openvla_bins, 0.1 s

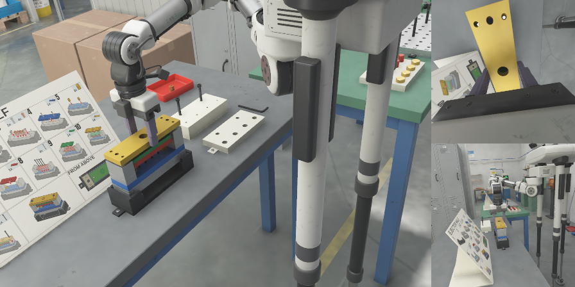R -173 -17 1036, 10 82 56, 79 28 -55, 58. Base. Camera 698, -10 -82 -56

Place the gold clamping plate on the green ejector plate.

128 129 129 128 128 128 111 128 128 128
